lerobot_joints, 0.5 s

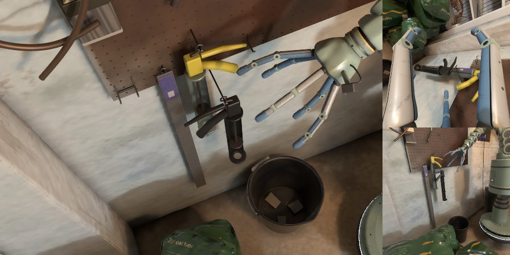R joints 8 7 29 34 76 0 -85, 552 111 1025, 61 52 -60, 75 -62 22, 182, tips 0 -100 192, 95 -31 192, 59 81 192, -59 81 192, -95 -31 192. Torso joints 133. Camera 414 569 1821, 31 -38 -87, -90 -42 -14
{"j1.pos": 8.3, "j2.pos": 6.9, "j3.pos": 28.6, "j4.pos": 33.8, "j5.pos": 76.5, "j6.pos": 0.3, "j7.pos": -85.0, "grip.pos": 100, "thumb_x.pos": 0.0, "thumb_y.pos": -100.1, "thumb_z.pos": 191.5, "index_x.pos": 95.1, "index_y.pos": -30.9, "index_z.pos": 191.5, "middle_x.pos": 58.8, "middle_y.pos": 80.9, "middle_z.pos": 191.5, "ring_x.pos": -58.8, "ring_y.pos": 80.9, "ring_z.pos": 191.5, "little_x.pos": -95.1, "little_y.pos": -30.9, "little_z.pos": 191.5, "t1.pos": 133.4}

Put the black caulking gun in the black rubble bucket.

{"j1.pos": -24.5, "j2.pos": 5.5, "j3.pos": 22.7, "j4.pos": 29.4, "j5.pos": 91.4, "j6.pos": -8.5, "j7.pos": -76.4, "grip.pos": 100, "thumb_x.pos": 0.0, "thumb_y.pos": -100.1, "thumb_z.pos": 191.5, "index_x.pos": 95.0, "index_y.pos": -30.9, "index_z.pos": 191.6, "middle_x.pos": 58.7, "middle_y.pos": 80.8, "middle_z.pos": 191.6, "ring_x.pos": -58.7, "ring_y.pos": 80.8, "ring_z.pos": 191.6, "little_x.pos": -95.0, "little_y.pos": -30.9, "little_z.pos": 191.6, "t1.pos": 133.3}
